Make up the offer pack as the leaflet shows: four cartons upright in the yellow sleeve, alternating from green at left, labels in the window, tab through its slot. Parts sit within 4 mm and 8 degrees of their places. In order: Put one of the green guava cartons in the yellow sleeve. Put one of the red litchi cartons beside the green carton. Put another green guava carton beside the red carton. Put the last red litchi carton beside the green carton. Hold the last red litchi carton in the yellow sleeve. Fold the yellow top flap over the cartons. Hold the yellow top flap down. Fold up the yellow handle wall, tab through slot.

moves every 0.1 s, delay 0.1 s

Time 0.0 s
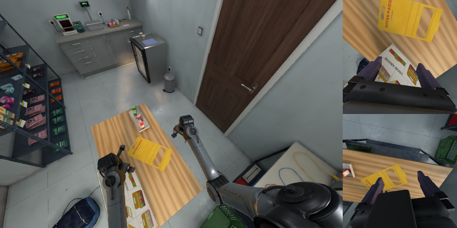C555 R517699337490599498580507440094e555653254 L431694285503599512594501465094e461652195 E467554

hold
B501499502
B504495506
B509489511
B514484517
B519480523
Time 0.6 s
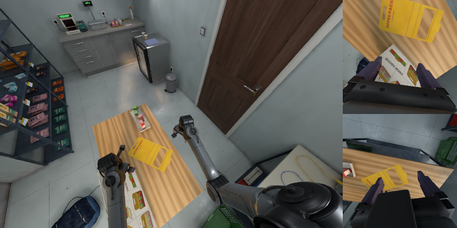C555 R517699337490599498580507440094e555653252 L431694284503599511594501465094e461652194 E467554

B523475529
B526471534
B530467538
B534463542
B537460546
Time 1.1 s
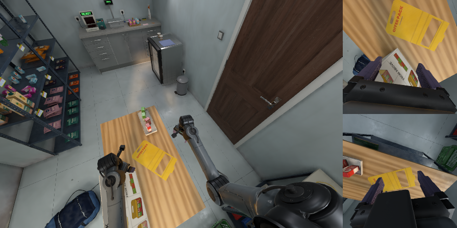C555 R517699337490599498580507440094e555653254 L431694284503599512594501465094e461652195 E467554

B540457550
B542455552
B544453555
B546452557
B547451558
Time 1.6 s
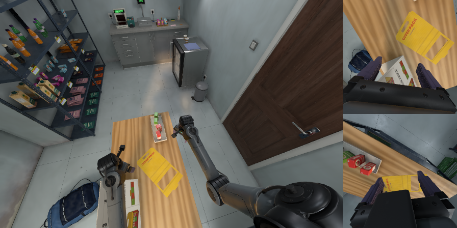C555 R517699337490599498580507440094e555653250 L431694285503599512594501465094e460652193 E467554

B548449559
B549449560
B549449560
B548450559
B546451557
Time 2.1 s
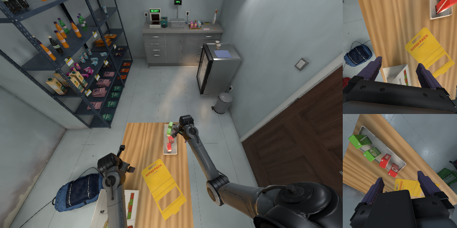C555 R517699337490599498580507440094e555653249 L431693285503599512594501465094e460652192 E467554

B544453555
B543455553
B540457550
B537460547
B534463543
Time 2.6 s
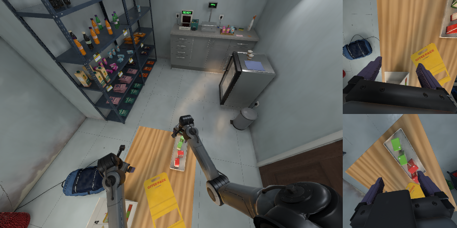C555 R517699337490599498580507440094e555653250 L431693285503599512594501465094e460652193 E467554

B531467538
B527471534
B523475529
B518479524
B514484518
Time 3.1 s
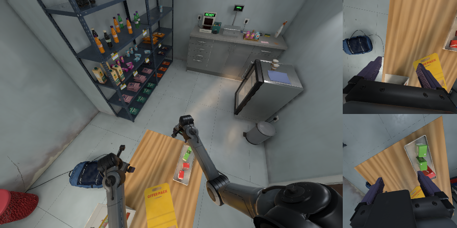C555 R517699337490599498580507440094e555653254 L431693285503599512594501465094e461652195 E467554

B509489512
B505494507
hold
hold
hold
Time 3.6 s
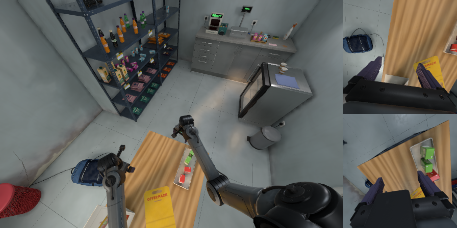C555 R517699337490599498580507440094e555653254 L431694285503599511594501465094e461652195 E467554

hold
hold
E506506
E526524
E550545
E563557
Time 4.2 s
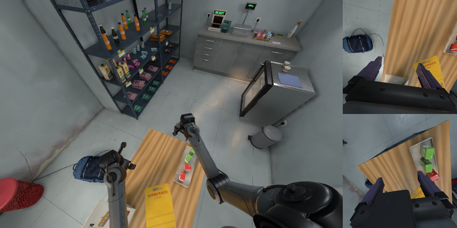C556 R521699337490599499578507438094e556653252 L433693287503599511593501462094e460652197 E469556

E553548
hold
hold
hold
hold
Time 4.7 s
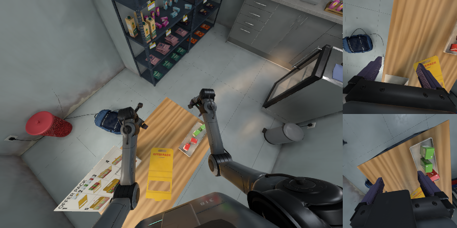C569 R546695333490599501561507421094e560649242 L449689306506599510581501441094e453648211 E482568

hold
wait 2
R505505492501501498462
R511512484503502496500
R519520474506504489500
R524524468510507482500
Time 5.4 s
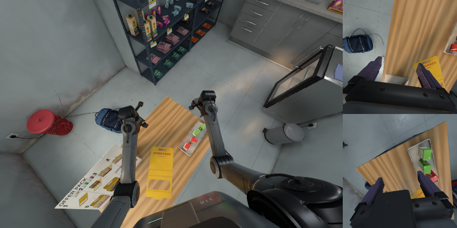C569 R549697329493600503560507420090e563650238 L449689306506599510581501441094e453648211 E483569

R526527465511508479500
R525528466510508480500
R524531471508507481500
R522533477507507482500
R517527488505505487500
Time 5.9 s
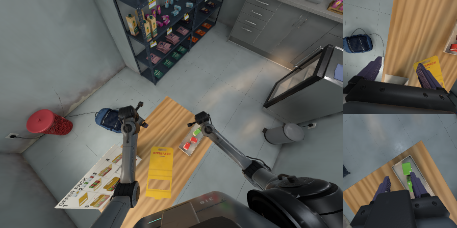C569 R562712311531593520549502413056e601644233 L449689306506599510581501441094e453648211 E483569

R509518496502502494500
R502509498
R500503499
hold
hold
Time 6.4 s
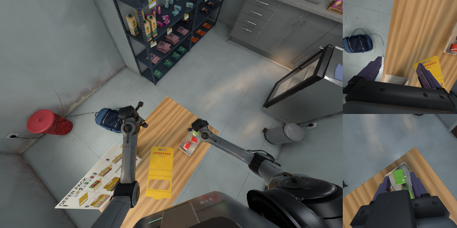C569 R568721308544587523545500411056e605641240 L449689306506599510581501441094e453648211 E483569

hold
hold
R502506501500497500500
R505512503500494500500
R507519504500495500500
R507525505500497500500
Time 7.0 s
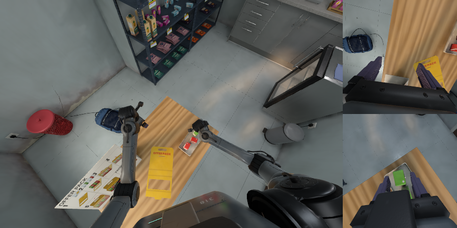C569 R569724309543587524549500413056e605642239 L449689306506599510581501441094e453648211 E483569

R505524504500498500500
R504519503500499500476
R504514502
R503510501
R501505500
